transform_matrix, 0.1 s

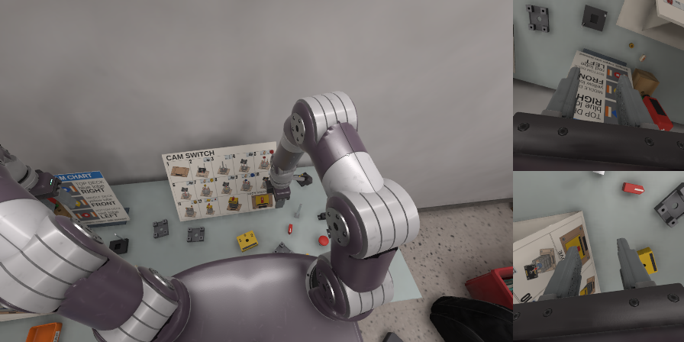R 382 -131 157, 1 0 -100, -100 -5 -1, 46. L 364 521 302, 0 0 -100, -15 99 0, 46. Base. Camera 12 -8 891, 56 -7 -82, -12 -99 0
right matrix: 0.050 -0.999 0.007 0.382 -0.999 -0.050 -0.001 -0.131 0.002 -0.007 -1.000 0.157; gripper: 0.046
left matrix: -0.989 -0.151 0.002 0.364 -0.151 0.989 0.003 0.521 -0.003 0.003 -1.000 0.302; gripper: 0.046
base: 0.000 0.000 0.000

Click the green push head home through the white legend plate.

right matrix: 0.051 -0.999 0.006 0.383 -0.999 -0.051 -0.002 -0.131 0.002 -0.006 -1.000 0.157
left matrix: -0.989 -0.151 0.001 0.365 -0.151 0.989 0.002 0.522 -0.001 0.002 -1.000 0.302
base: -0.005 -0.055 0.032
